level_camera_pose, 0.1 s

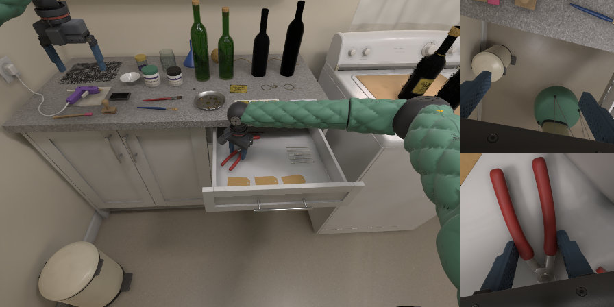R 33 671 609, 0 100 0, -81 0 58, 49. L -444 297 621, 0 100 0, 100 0 5, 110. Camera 697, 0 74 67, 100 0 0
R508668402500600500419500558049 L389574405500600500600500505110

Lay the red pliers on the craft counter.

R508660399500600500416500554039
